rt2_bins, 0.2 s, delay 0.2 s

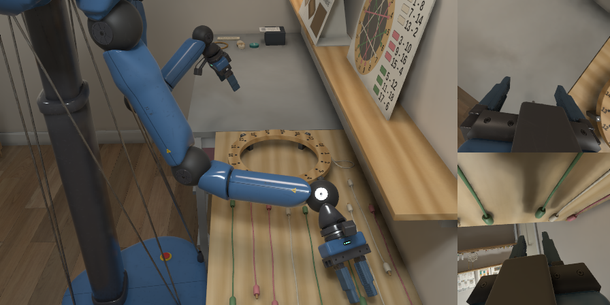R 554 -576 819, 21 -77 -60, 96 27 0, 34. L 388 403 904, 42 20 -89, 37 -93 -3, 94. Base. Camera 215 -1175 1578, 9 84 -53, 99 -12 -2

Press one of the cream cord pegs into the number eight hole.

0 134 128 128 126 127 128 162 128 128 128 128 128 128 0 128 128 128
